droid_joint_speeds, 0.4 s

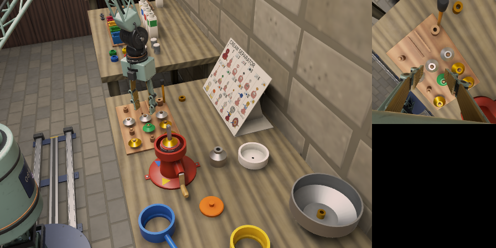R joints -26 45 120 -3 16 -16, 623 282 86, 0 -2 -100, 70 -71 1, 72. Torso joints 161. Camera 487 -977 974, 20 76 -62, 96 -28 -4

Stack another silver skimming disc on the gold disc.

[-0.03, 0.06, -0.02, 0.00, -0.04, 0.03, 0.59, 0.000]
